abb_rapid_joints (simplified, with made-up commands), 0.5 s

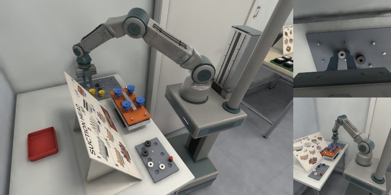R joints 19 54 -18 75 18 54 40, 606 -306 22, 0 0 -100, -99 -17 0, 20. Torso joints 526. Base. Camera 586 590 621, -30 -72 -63, -94 33 7
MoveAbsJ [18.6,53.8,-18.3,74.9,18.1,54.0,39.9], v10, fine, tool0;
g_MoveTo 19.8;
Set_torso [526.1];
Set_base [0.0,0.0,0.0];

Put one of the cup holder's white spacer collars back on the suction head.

MoveAbsJ [16.6,46.8,-19.4,80.4,16.9,55.6,40.5], v60, fine, tool0;
g_MoveTo 0.0;
Set_base [0.0,0.1,0.0];
